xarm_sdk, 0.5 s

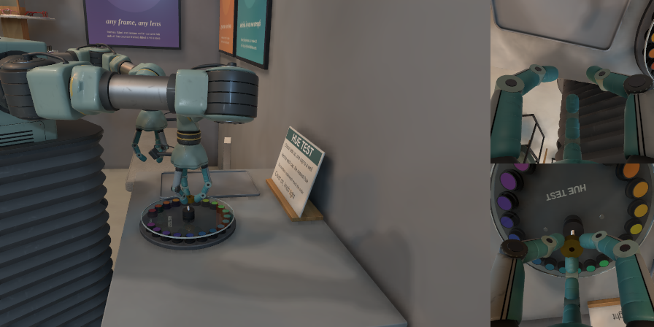R 363 -273 83, 0 0 -100, 98 18 0, 21, tips 0 -19 145, 16 9 146, -17 9 145. L 421 -22 119, 0 0 -100, 9 -100 0, 39, tips 0 28 147, 24 -14 147, -24 -13 146. Base. Camera -204 -967 491, 71 63 -33, 68 -74 5
right.set_servo_cartesian([362.7, -273.0, 83.2, 179.9, 0.2, 100.3])
right.set_gripper_position(128)
right.move_thumb(0.0, -19.0, 145.3)
right.move_index(15.8, 9.1, 145.5)
right.move_middle(-16.5, 8.9, 145.4)
left.set_servo_cartesian([421.4, -22.5, 119.2, 179.9, 0.1, 5.3])
left.set_gripper_position(236)
left.move_thumb(0.0, 28.0, 146.6)
left.move_index(23.7, -13.9, 146.8)
left.move_middle(-24.0, -13.5, 146.5)
base.move(0.0, 0.0, 0.0)

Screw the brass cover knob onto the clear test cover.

right.set_servo_cartesian([361.3, -269.7, 82.0, 180.1, -0.1, 105.2])
right.set_gripper_position(38)
right.move_thumb(0.0, -4.4, 137.8)
right.move_index(-2.2, -2.8, 134.5)
right.move_middle(2.7, -1.6, 133.9)
left.set_servo_cartesian([421.3, -22.8, 119.2, 179.9, 0.1, 5.3])
left.set_gripper_position(238)
left.move_thumb(0.0, 27.4, 146.9)
left.move_index(24.0, -14.2, 146.9)
left.move_middle(-24.4, -13.6, 146.6)
